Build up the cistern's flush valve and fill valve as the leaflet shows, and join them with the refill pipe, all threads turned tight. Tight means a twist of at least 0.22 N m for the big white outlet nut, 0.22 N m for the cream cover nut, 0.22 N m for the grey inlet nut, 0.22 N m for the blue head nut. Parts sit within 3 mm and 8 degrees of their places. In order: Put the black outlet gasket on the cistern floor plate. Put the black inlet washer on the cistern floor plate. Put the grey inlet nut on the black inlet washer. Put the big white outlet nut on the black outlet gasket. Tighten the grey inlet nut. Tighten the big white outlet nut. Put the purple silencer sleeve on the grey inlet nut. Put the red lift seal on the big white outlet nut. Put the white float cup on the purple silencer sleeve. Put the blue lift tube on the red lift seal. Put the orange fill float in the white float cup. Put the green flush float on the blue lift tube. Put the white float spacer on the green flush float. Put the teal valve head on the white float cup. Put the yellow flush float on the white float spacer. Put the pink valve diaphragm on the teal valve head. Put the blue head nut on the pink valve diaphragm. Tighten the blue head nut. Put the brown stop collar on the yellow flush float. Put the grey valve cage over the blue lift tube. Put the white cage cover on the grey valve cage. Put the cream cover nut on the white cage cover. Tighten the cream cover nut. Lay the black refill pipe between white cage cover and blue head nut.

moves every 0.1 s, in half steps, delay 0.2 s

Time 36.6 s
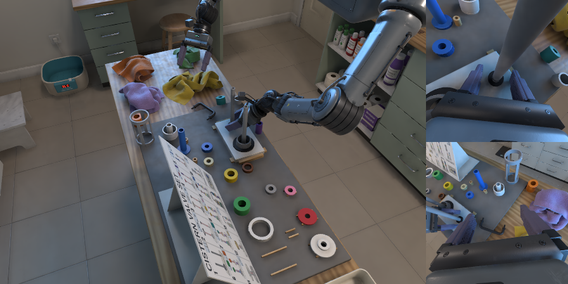C547 R477676514470569434409500541094e527592620 L514718481431568524533500594058e576631397

L549460477
L563454465
L568454454e542476442
L570458449e563482441
L563466446e578488444
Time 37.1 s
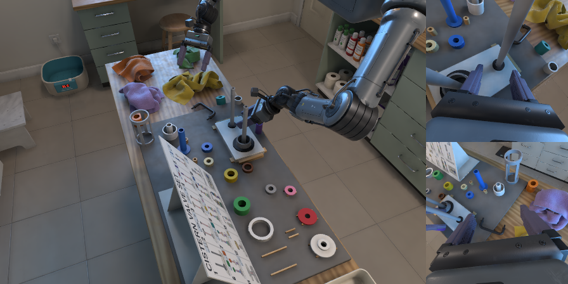C547 R477676514470568433409500541094e527592620 L526709474431568524533500594058e580627388

L553476445e575484450
L540486443
L531494439e559472458
Re497496499 L525506429e564468459
L520516420
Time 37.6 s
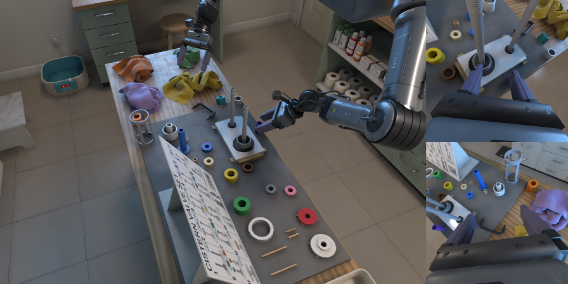C547 R477676514470569434409500541094e527592620 L541702459431568524533500594058e598621374

L510522412
L504528406
L505528404
L505524404
L507518403
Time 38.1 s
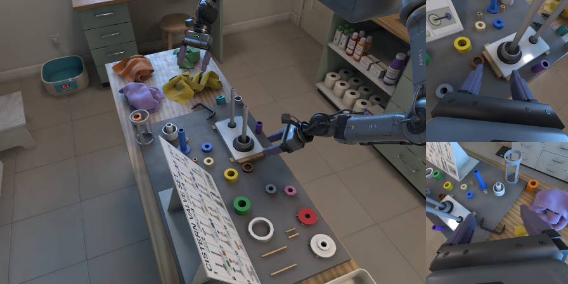C547 R477676514470569434409500541094e527591620 L545707435431568524533500594058e612611364

L511510402e544466483
L510506412
L508510428
L499514452
L496518477
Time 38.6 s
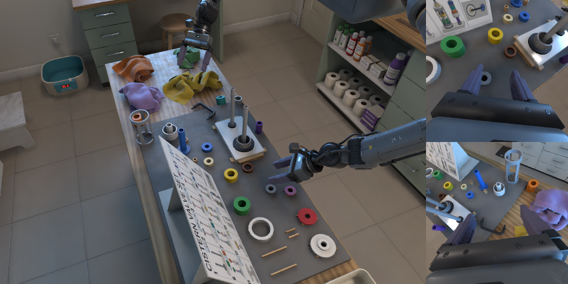C547 R477676514470569434409500541094e527591620 L548711409431568524533500594058e622602359

L498514492
L499504498
hold
hold
L497510502
L492522502
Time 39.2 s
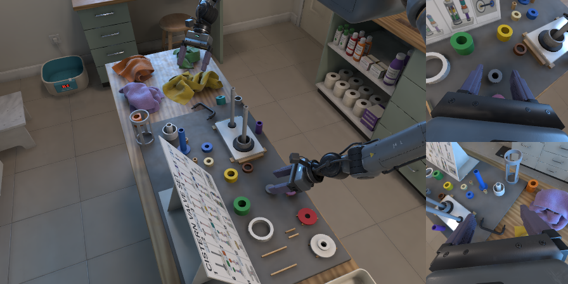C547 R477676514470569434409500541094e527591620 L547714404431568524533500594058e622602359

L489530504
L489534504
L490528503
L492520502
L497512502
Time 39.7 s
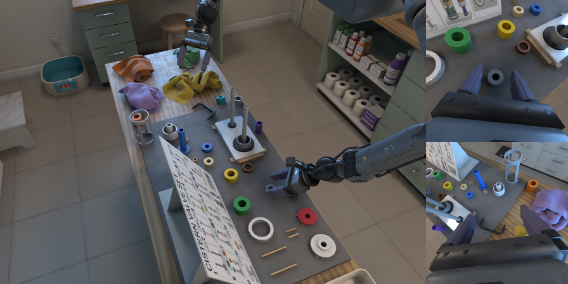C547 R477676514470569434409500541094e527591620 L545720405431568524533500594058e619607361

L500504500
hold
hold
L500500500500500500468
hold
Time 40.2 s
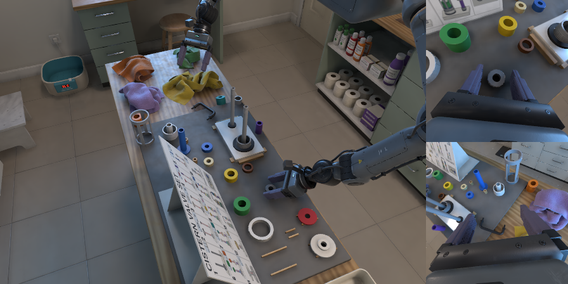C547 R477676514470569434409500541094e527591620 L544723405431568524533500594058e617609363

hold
hold
hold
hold
L500496500
L498480501
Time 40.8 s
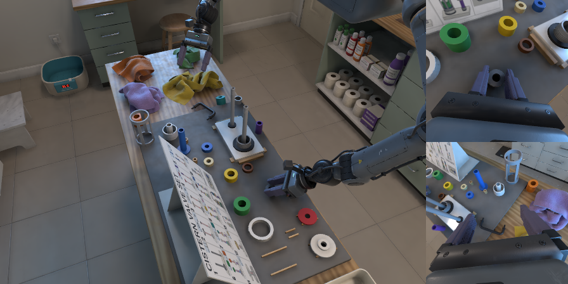C547 R477676514470569434409500541094e527591620 L544723405431568524533500594035e617609363

L496462505
L484448519
L469438535
L457434549
L452434557e478484495
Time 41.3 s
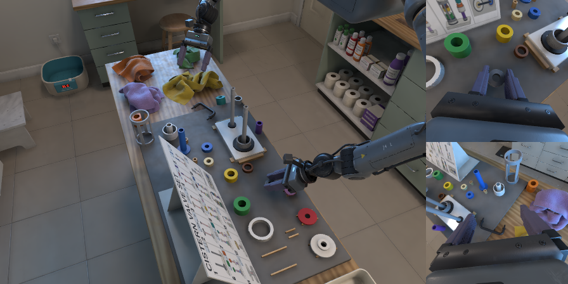C547 R477676514470569433409500541094e527591620 L543716407431568524533500594035e619605361

L448438561
L443440560
L440442559
L437444559
L435448558
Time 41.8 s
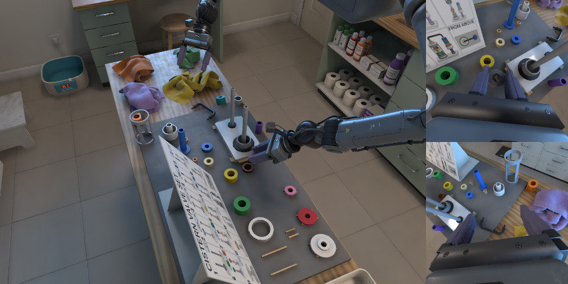C547 R477676514470569434409500541094e527591620 L529698422431568524533500594035e613601359

L433450556e434498514
L440452559
L448454561
L466456567
L478458572
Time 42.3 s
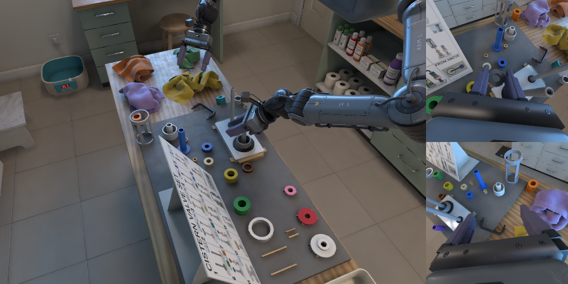C547 R477676514470568434409500541094e527591620 L511683439431568524533500594035e597601363

L494464571
L511470573
L525472576e457514530
L533474583
L532482581
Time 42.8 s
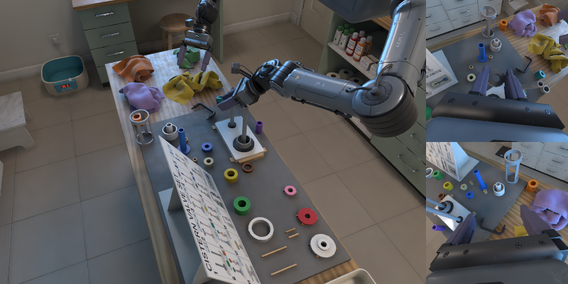C547 R477676514470569434409500541094e527591620 L507672458431568524533500594035e584604369

L525490573
L514502555
L503510536
L500510516
hold
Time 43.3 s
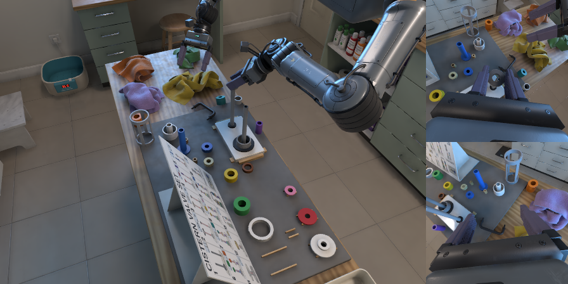C547 R477676514470569434409500541094e527591620 L514668478431568524533500594035e573610380

L499500498
hold
hold
L500508500
L499516498
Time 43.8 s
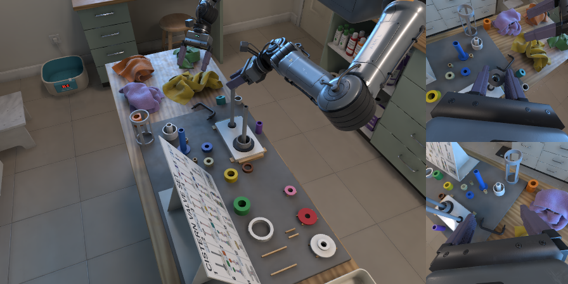C547 R477676514470569434409500541094e527591620 L514669480431568524533500594035e572611381

L499522498
L500532500
L500554500
L500572500
L500580500
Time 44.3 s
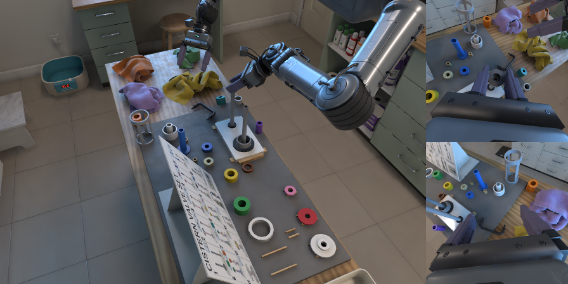C547 R477676514470569434409500541094e527591620 L514675480431568524533500594035e571611382

L502582499
L502584499
L500584500
L500580500
L500574500
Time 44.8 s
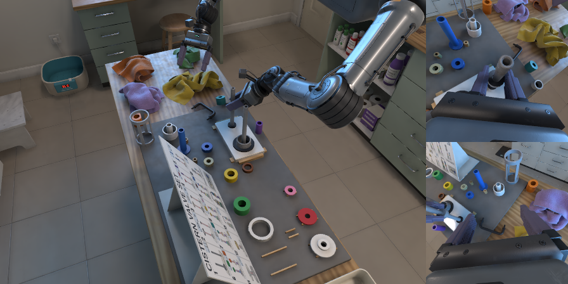C547 R477676514470569434409500541094e527591620 L514697480431568524533500594034e568617389

L502558499
L502538499
L502520499
hold
hold
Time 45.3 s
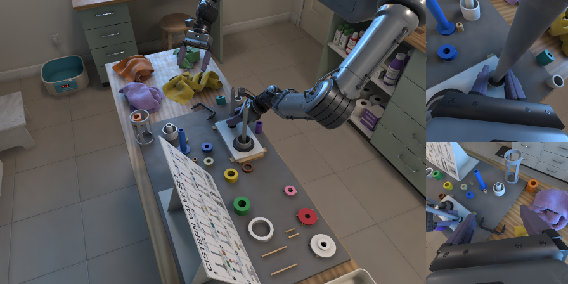C547 R477676514470569434409500541094e527591620 L514715480431568524533500594034e569625397

R500500500498500501460 L502502499499500498540
R500500500498500501460 L502502499499500498540
R500502500500500500460 L502502499500500500540
L500500500500500500540
R500500500 L498498501500500500540
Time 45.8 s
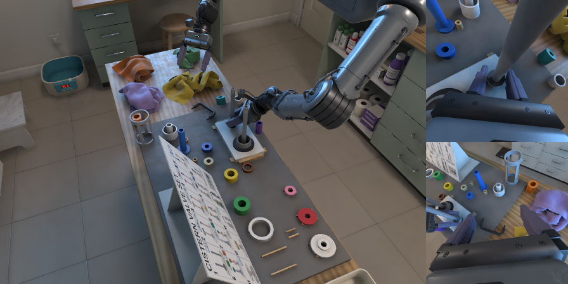C547 R477676514470568433409500541094e527591620 L514715480431568524533500594047e570625397

R500498500500500500468
hold
hold
hold
hold
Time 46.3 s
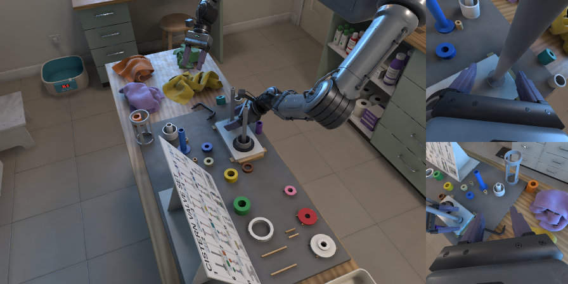C547 R477676514470568433409500541054e527591620 L514715480431568524533500594089e570625397

hold
hold
L510494497
L524480490e519498477
L545468485e535502465
L569464482e550506458
